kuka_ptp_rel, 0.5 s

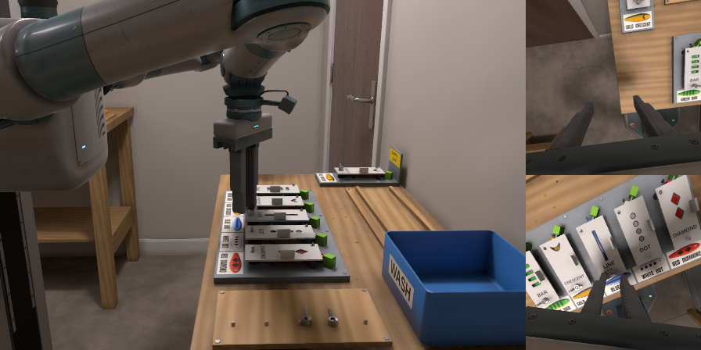R joints 109 25 -107 130 -82 72 -46, 424 -68 45, 0 0 -100, -54 -84 0, 27. L joints 93 63 -73 128 104 -105 68, 449 326 134, 0 0 -100, 2 -100 0, 80. Torso joints 624. Base. Camera 427 -908 350, 4 96 -28, 100 -4 0

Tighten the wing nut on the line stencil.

R: PTP_REL {A1 -0.10, A2 -0.41, A3 0.22, A4 -0.77, A5 0.23, A6 0.19, A7 -0.34}
R: GRIP(27.3)
L: PTP_REL {A1 -0.02, A2 0.11, A3 0.02, A4 0.04, A5 0.00, A6 0.03, A7 -0.07}
